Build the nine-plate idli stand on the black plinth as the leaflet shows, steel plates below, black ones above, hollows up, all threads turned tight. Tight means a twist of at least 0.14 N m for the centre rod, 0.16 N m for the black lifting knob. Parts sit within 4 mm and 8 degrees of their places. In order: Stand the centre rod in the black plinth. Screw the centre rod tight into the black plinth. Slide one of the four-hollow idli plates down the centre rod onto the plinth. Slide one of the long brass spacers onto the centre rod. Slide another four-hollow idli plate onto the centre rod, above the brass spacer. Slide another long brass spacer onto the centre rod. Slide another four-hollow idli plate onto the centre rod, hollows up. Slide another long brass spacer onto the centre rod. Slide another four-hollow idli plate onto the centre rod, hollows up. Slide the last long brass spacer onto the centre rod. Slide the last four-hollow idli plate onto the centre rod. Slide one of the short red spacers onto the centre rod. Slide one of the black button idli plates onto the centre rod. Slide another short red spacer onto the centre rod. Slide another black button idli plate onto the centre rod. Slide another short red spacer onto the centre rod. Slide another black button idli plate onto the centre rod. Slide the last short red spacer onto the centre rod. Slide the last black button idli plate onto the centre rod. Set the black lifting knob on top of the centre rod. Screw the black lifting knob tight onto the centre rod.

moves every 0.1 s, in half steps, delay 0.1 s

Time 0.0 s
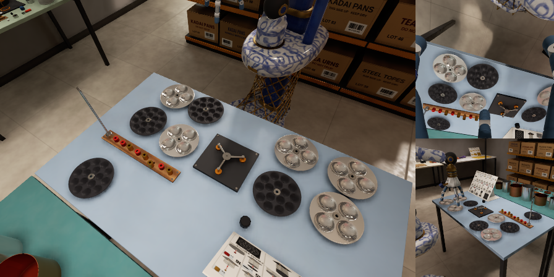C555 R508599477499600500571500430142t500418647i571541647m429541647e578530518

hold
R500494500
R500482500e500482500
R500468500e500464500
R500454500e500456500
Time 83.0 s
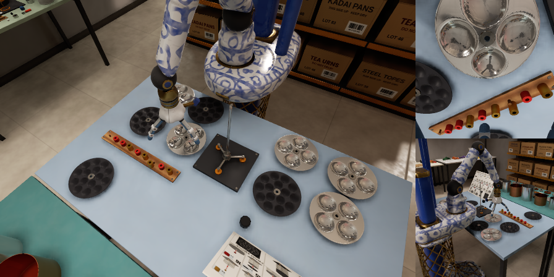C555 R463661377500600500493500400142t500399633i586549636m413550635e497529397

R518476502501442498500t500498499
R520486503500442500500
R523500506500442500500
R521514505500446500500
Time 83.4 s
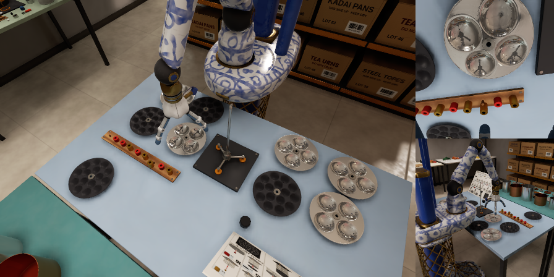C555 R467657377500600500536500407142t500397632i587550634m411552633e498524403

R516526503501452498500
R510530501501464498500
R506532500500478500500
R504528501500488500500
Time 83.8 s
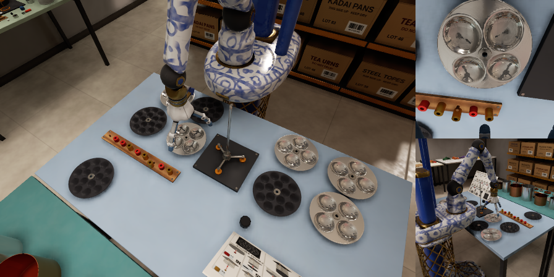C555 R470664378500600500564500423142t500397632i587550634m411552633e494527401

R502522501
R499512502
R500504500
hold
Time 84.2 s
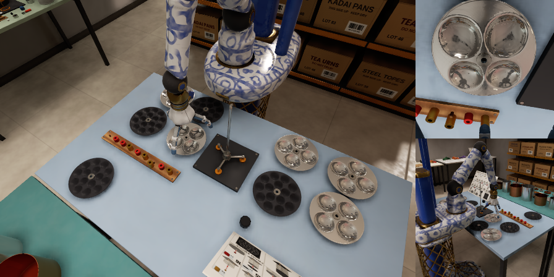C555 R471667378500600500566500425142t500397632i587550634m411552633e492529400

R500500500
hold
R500504500t500506505i495497505m504497503
R500510500t500511509i490494508m509495507
R499518502498498499500t500512509i490494508m510495507
R497528503496496499500t500512508i489494508m509495507
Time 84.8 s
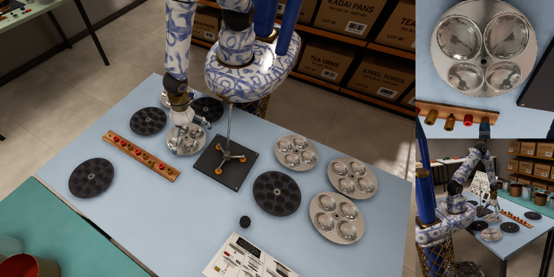C555 R471668378500600500566500425142t500405638i581547639m416549637e491530399

R497536503497496497500t500511507i490494506m510494507
R497538501499496497500t500510504i491495504m510494506
R500532500t500508502i496498502m509494504
R500524500t500498499i497499501m504498502
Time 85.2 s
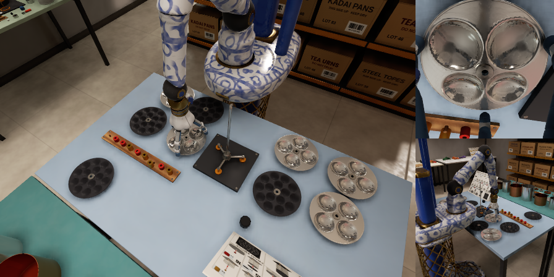C555 R470676378502600499568498427142t500417645i571541645m428542645e484536397

R500518500t500497498i495497502m500500501
Rt500501500i488493504m505497503
R501508503t500506502i485490506m509494504
Rm510494504
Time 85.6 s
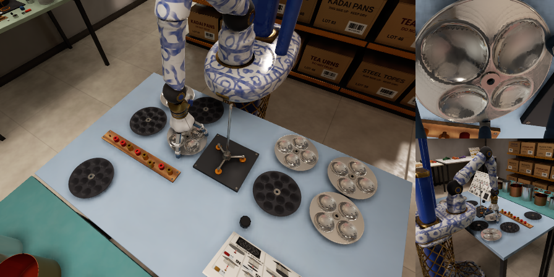C555 R470678378503600499568497427142t500415644i572542645m426543645e482537397

R499506502t500512505i481487505m516491506
Rt500512505i480486504m517491506
hold
Ri483488504m515490506
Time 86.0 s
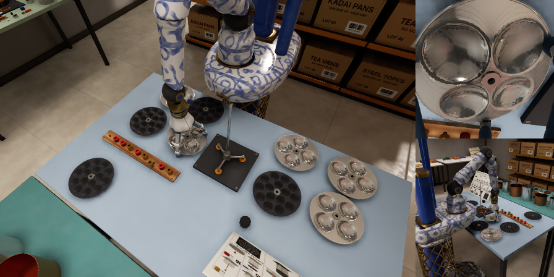C555 R470678378504600499568497427142t500417645i568540645m428543645e482537397

hold
R500500500500500500500
hold
Ri485490504m514488506
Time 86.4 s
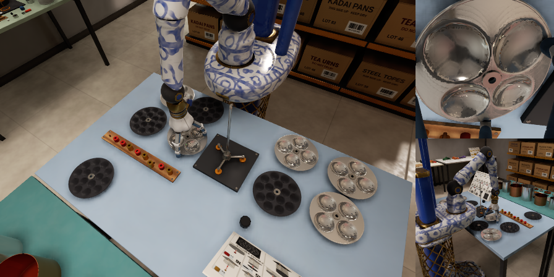C555 R470677378505600499568496426142t500418646i565538646m429543645e482537397

Ri489493503
Rt500508503i490494503m512489505
Rt500504501i496497501m505495502
Rt500499500i501500500m500501500
Rm499501499
Rt500498500i502501500m499501499
Rt500499500i501501501m499500499
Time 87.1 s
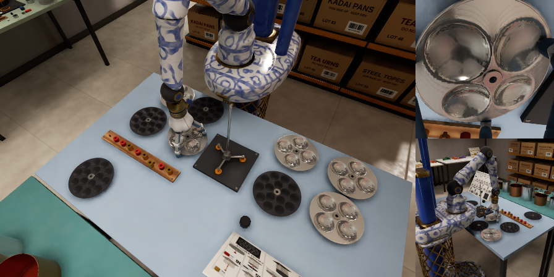C555 R470677378505600499568496427142t500416645i566538646m427545644e482537397

Rt500499499m499500499
Ri500500501
Ri499499501m499500500
hold
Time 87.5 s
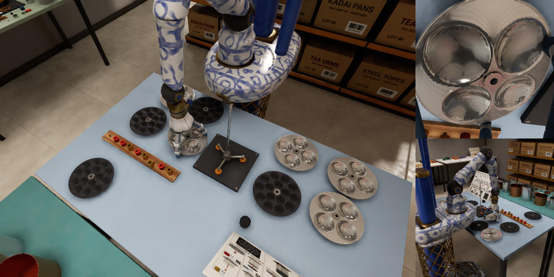C555 R470678378504600499568496427142t500414644i569540646m426545643e482537397

Ri499498501
hold
Ri498498501
hold
hold
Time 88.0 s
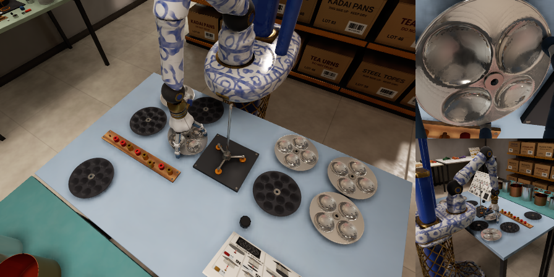C555 R470678378504600499568496427142t500414644i569540646m425545643e482537397

Rt500504503i501500501m509493504
Rt500508502m513491505
Rt500523508i495497501m518488507
Rt500528508i491495502m518488506
Rt500528506m518488505
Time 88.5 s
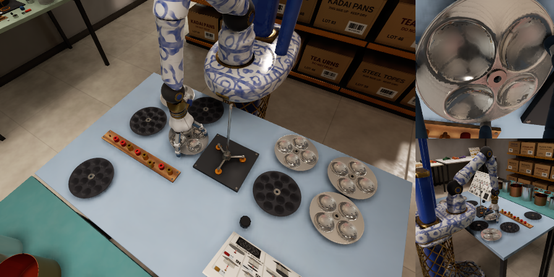C555 R470678378504600499568496427142t500424648i571542645m432541646e482537397

Rt500531504m518487505
Rt500535501m517486505
Rt500536498m517489504
Rt500536496m516491503
